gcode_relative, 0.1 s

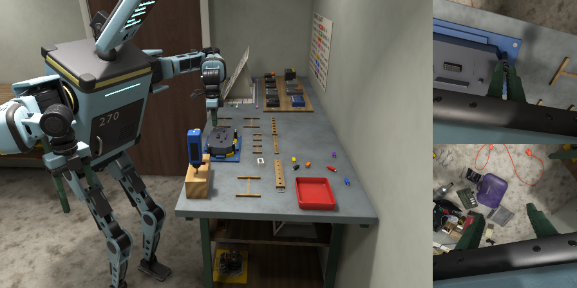R 352 -376 144, 1 0 -100, 17 99 0, 70. L 347 321 87, 1 1 -100, -46 89 0, 8. Base. Camera 1135 -778 650, -52 73 -44, 83 56 -4

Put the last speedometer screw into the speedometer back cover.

T2 G91 G1 X0.4 Y0.4 Z-1.0 A-0.3 B0.3 C0.0 S0.0
